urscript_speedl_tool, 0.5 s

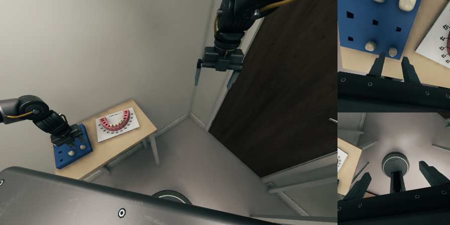R 166 277 372, 0 100 0, 98 0 -18, 110. L -491 610 284, 0 100 -1, 78 1 62, 38. Base. Camera 699, 0 77 64, 100 0 0

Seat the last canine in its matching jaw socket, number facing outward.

speedl(in_tool([0.000, 0.000, 0.000, 0.00, 0.00, 0.00]), a=5) # right
rq_move(0) # right
speedl(in_tool([0.000, -0.004, 0.011, -0.01, -0.01, 0.04]), a=5) # left
rq_move(167) # left
set_base([0.000, 0.000, 0.000])
